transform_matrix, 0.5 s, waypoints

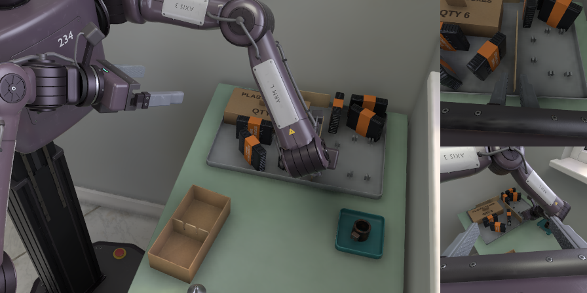R 328 64 478, 29 86 -42, 96 -26 13, 110. L 512 401 116, -23 66 -71, 95 32 -1, 18. Base. Camera 832 -454 1052, -40 57 -72, 82 58 0
right matrix: -0.003 0.958 0.287 0.328 0.441 -0.256 0.860 0.064 0.897 0.130 -0.422 0.478; gripper: 0.110
left matrix: -0.225 0.947 -0.231 0.512 0.675 0.322 0.663 0.401 0.702 -0.007 -0.712 0.116; gripper: 0.018
base: 0.000 0.000 0.000

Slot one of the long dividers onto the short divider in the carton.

right matrix: -0.003 0.958 0.286 0.327 0.442 -0.256 0.860 0.065 0.897 0.129 -0.423 0.478
left matrix: -0.248 0.937 -0.246 0.495 0.659 0.349 0.666 0.466 0.710 0.002 -0.704 0.070
